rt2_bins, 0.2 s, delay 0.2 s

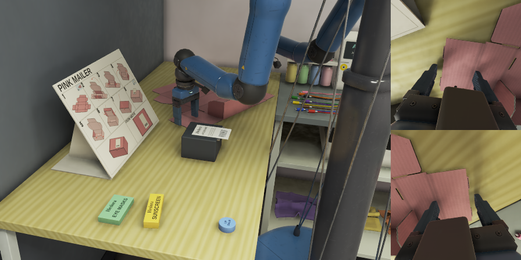R 552 -247 24, -2 6 -100, 21 -97 -7, 80. L 448 216 25, 1 -7 -100, 22 -97 7, 80. Base. Camera -668 978 617, 73 -53 -43, -57 -82 3

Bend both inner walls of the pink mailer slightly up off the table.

0 127 128 124 128 128 128 39 128 127 124 128 128 128 37 128 128 128
